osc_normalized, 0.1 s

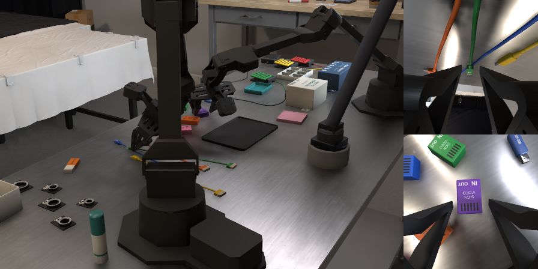R 444 -17 15, 48 -16 -86, -30 -95 1, 54. L 399 288 20, 58 27 -77, -44 90 -1, 27. Camera -524 988 535, 64 -66 -39, -72 -69 -1

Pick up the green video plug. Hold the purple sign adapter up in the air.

[0.000, 0.000, 0.000, 0.000, 0.000, 0.000, -0.64, 0.000, 0.000, 0.000, 0.000, 0.000, 0.000, 0.17]
